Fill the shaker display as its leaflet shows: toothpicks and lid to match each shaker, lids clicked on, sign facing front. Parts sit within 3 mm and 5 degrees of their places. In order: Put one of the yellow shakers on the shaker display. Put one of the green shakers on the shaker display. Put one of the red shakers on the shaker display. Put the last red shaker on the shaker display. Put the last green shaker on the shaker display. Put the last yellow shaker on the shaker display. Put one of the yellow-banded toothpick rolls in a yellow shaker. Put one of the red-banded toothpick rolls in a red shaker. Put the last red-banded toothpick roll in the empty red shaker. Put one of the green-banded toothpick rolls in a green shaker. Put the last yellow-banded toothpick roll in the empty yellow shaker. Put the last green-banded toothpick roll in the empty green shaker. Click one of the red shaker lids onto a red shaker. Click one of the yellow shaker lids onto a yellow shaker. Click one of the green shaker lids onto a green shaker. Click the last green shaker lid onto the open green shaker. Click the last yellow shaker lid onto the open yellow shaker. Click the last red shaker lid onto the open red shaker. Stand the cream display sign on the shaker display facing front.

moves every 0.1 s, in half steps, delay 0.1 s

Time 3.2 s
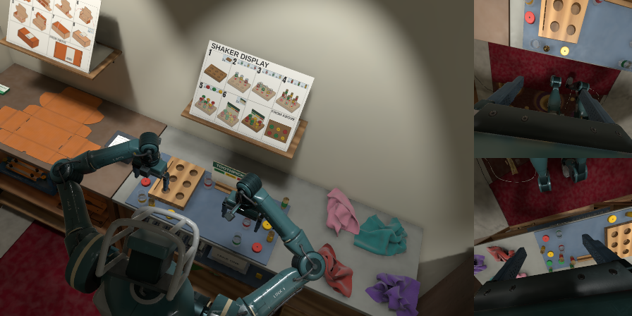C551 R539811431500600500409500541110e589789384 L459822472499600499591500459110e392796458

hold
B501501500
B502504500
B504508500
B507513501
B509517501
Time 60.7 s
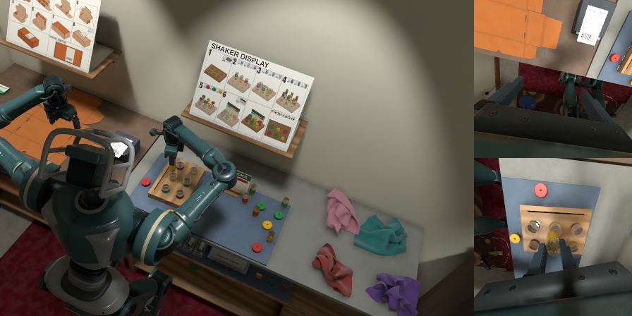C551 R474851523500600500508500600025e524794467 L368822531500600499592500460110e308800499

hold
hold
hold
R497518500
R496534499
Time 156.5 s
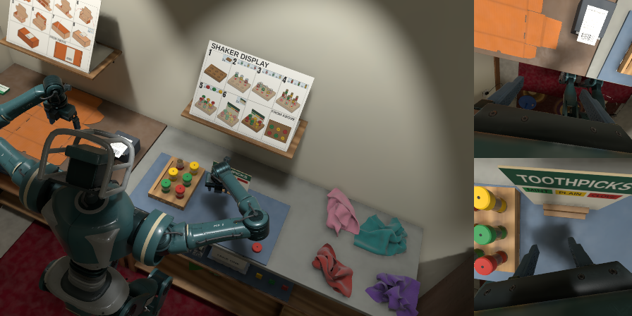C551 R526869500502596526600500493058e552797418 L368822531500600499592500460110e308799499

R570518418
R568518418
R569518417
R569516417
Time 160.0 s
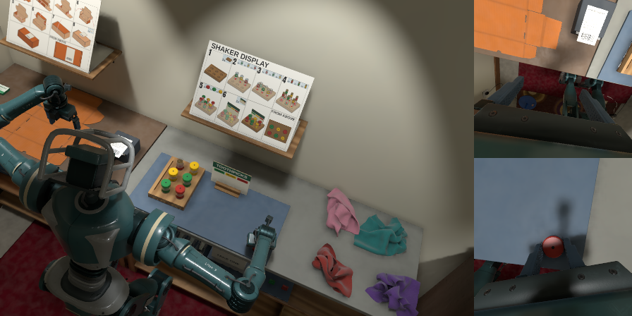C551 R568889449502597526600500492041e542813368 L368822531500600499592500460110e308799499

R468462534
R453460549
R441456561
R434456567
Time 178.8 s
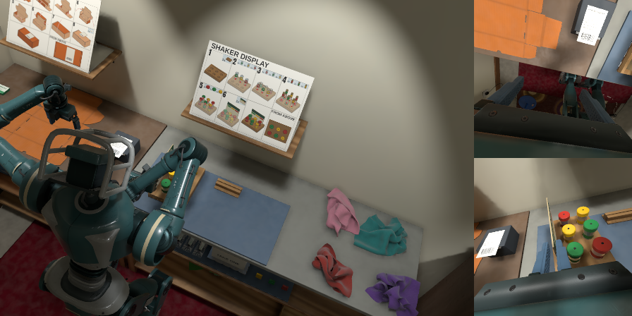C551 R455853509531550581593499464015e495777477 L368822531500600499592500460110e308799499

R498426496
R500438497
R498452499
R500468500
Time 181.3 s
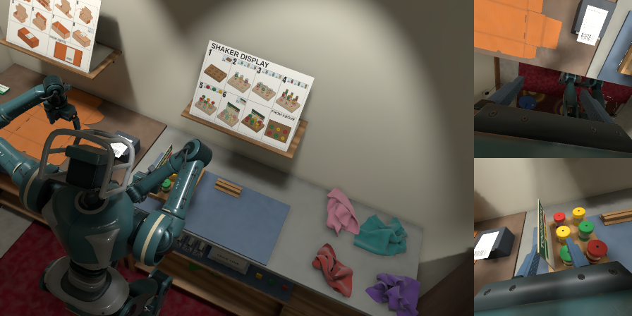C551 R461857510531550581593499464050e499779476 L368822531500600499592500460110e308799499

R507498498
R504498498
hold
hold
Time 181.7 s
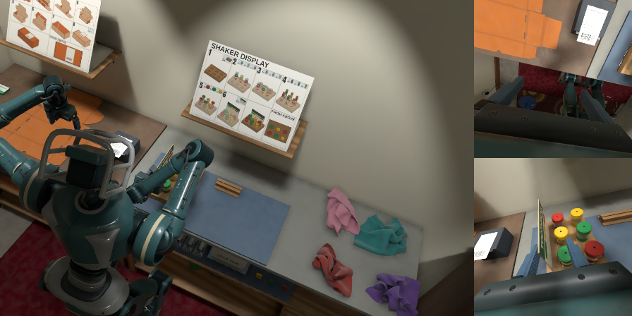C551 R462857509531550581593499464050e500778476 L368822531500600499592500460110e308799499

hold
R497500500
R496500502
R492498504
R489494504
R487482500
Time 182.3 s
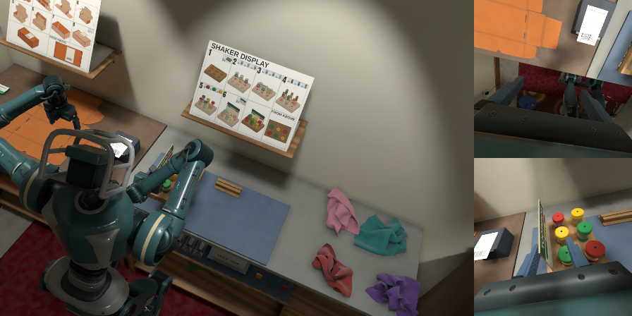C551 R461856510531550581593499464050e500778476 L368822531500600499592500460110e308799499

R485468496
R483446489e498462483
R483430486e501452476
R486422486e509450469
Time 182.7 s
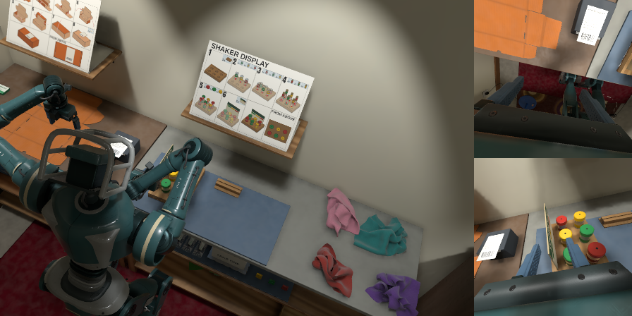C551 R458850509531550581593499464050e499774474 L368822531500600499592500460110e308799499

R489426488e513456467
R493440492
R498460496
R500480500
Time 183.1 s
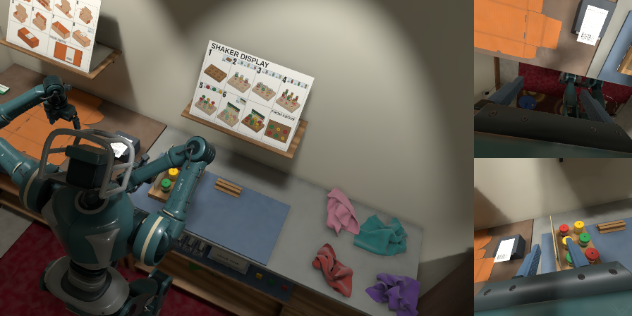C551 R456834506531550581593499464050e501765468 L368822531500600499592500460110e308799499

hold
hold
hold
hold
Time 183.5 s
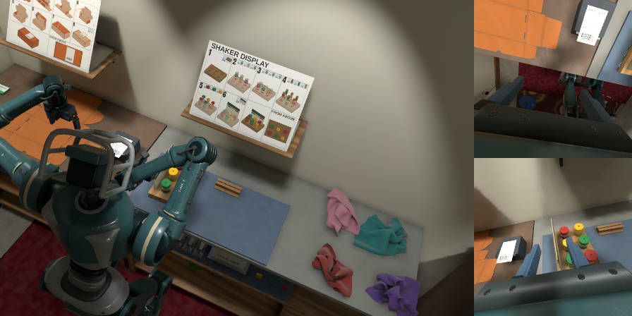C551 R456832506531550581593499464050e502764466 L368822531500600499592500460110e308799499

hold
hold
hold
hold
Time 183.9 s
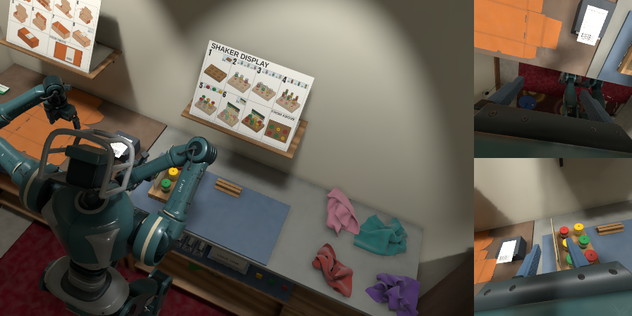C551 R456832506531550581593499464050e502764466 L368822531500600499592500460110e308799499

hold
hold
hold
hold
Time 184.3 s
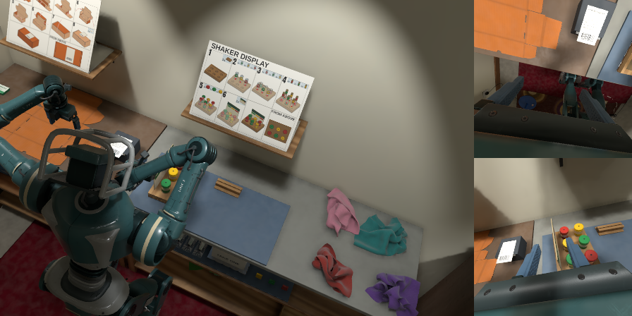C551 R456832506531550581593499464050e502764466 L368822531500600499592500460110e308799499

done
